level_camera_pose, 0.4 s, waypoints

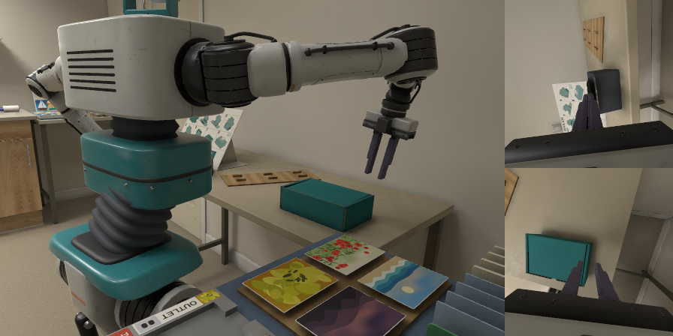R 354 253 946, -12 98 13, 67 18 -72, 30. L -300 316 1377, 74 17 64, -13 99 -11, 0. Base. Camera 415, 1 26 97, 100 -2 0
R589563486488598513567518428030 L425579594574517564487599489000 B500500500

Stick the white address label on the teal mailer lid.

L438569581574519564485598487000
